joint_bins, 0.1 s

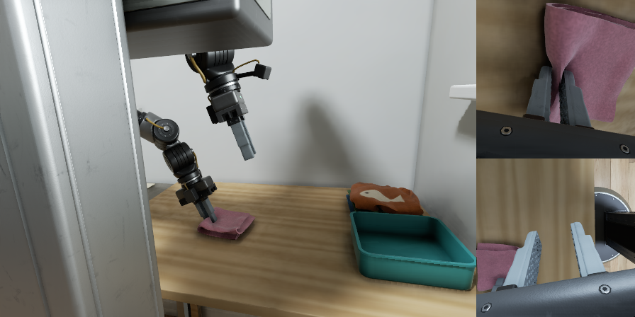R joints 96 -18 -120 135 -72 -1 139, 247 -105 271, 0 -34 -94, -99 -16 6, 34. L joints 53 22 -105 81 -35 -13 -45, 422 69 21, 0 -41 -91, -3 -91 41, 11. Torso joints 946. Base. Camera -274 -242 388, 93 29 -24, 28 -96 -5

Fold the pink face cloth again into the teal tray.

128 128 128 128 128 128 128 78 128 128 128 128 128 128 128 19 128 128 128 128
